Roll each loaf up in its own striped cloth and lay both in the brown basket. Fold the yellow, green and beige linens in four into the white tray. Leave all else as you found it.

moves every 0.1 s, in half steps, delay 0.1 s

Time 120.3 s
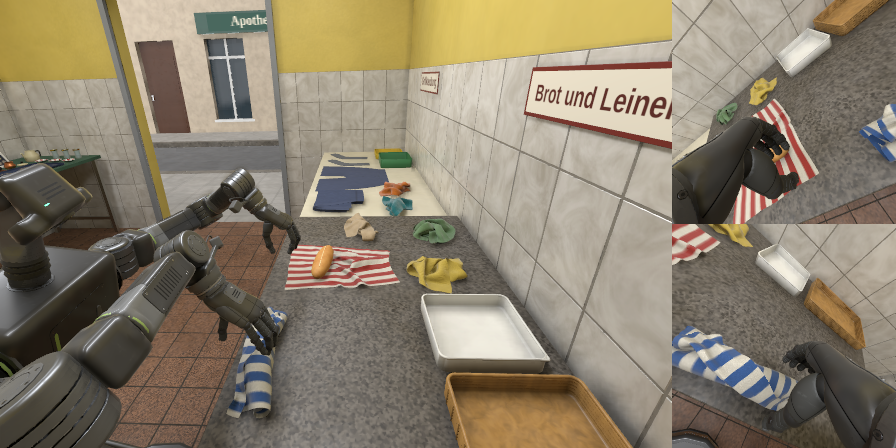C524 R451623383489599501599511494085t515497625i521597625m504597625r487597622l473595607e428575305 L456615465500600500400500500035t515478624i521428625m504428625r488428622l473425609e379604513

R505500549502494504500 L492496557
R505500549502496504500 L492496557500498498500
R503500547502496504500 L492498555500498498500
R503500545 L492498553500496500500
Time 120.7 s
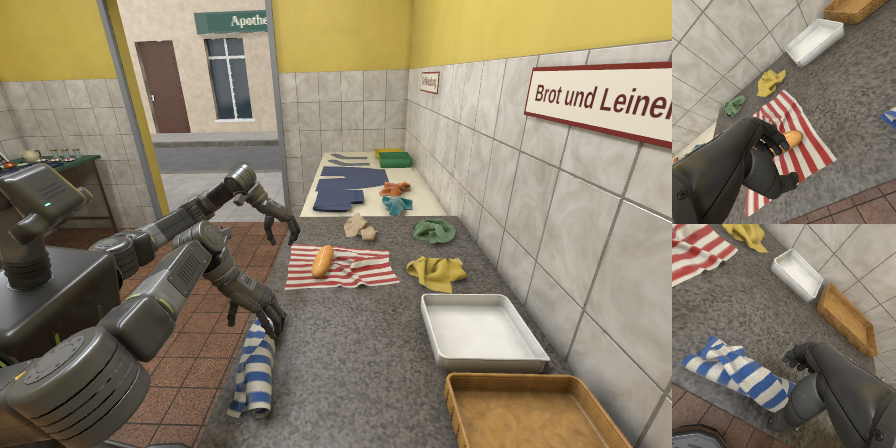C524 R452623394485599501599515497085t515497625i521597625m504597625r487597622l473595607e431576315 L455615478500600500400500498035t515478624i521428625m504428625r488428622l473425609e371605515

R502500540500496502500 L493496547
R501498530500496502500 L494496536
R500498520502498502500 L495498524502498500500
R499498510 L497498512
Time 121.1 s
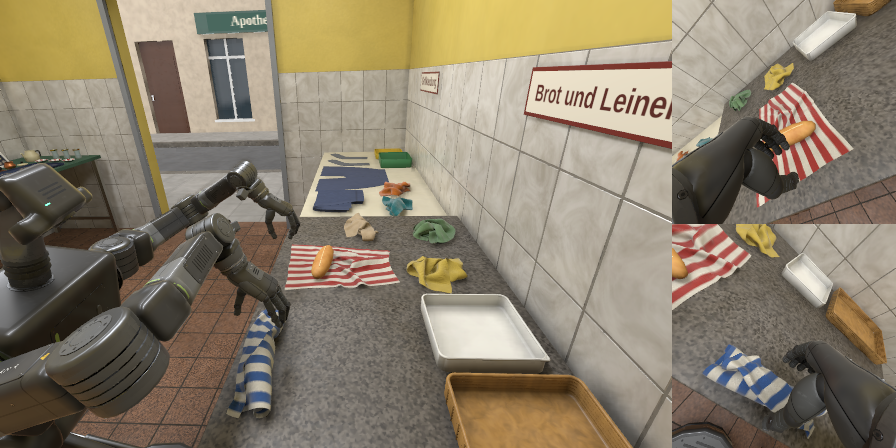C524 R453623402483599500599517500085t515497625i521597625m504597625r487597622l473595607e431576322 L453615488500600500400500496035t515478624i521428625m504428625r488428622l473425609e367605516

hold
L498496498
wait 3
R498498496
R499498494 L498496496
